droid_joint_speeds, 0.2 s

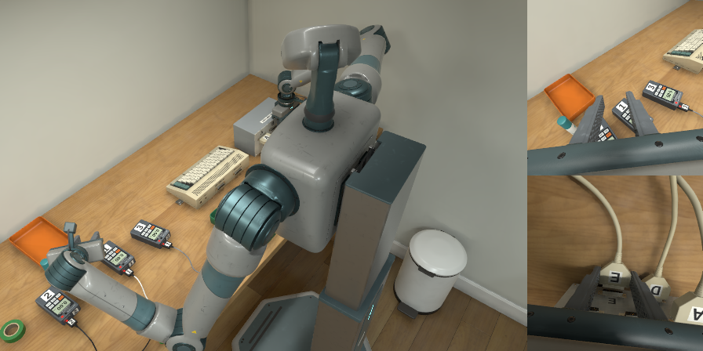R joints 78 78 -112 106 -103 59 -145, 441 -530 34, -1 0 -100, 6 100 0, 53. L joints 11 16 29 119 61 -100 141, 569 343 192, 62 -54 -58, -66 -75 0, 41. Torso joints 777. Base. Camera -263 686 1181, 40 -59 -70, -83 -56 0

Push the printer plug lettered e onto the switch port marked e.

[0.00, 0.00, 0.00, 0.00, 0.00, 0.00, 0.00, 0.67, 0.00, 0.00, 0.00, 0.00, 0.00, 0.00, 0.00, 0.68, 0.000, 0.000, 0.000, 0.00]
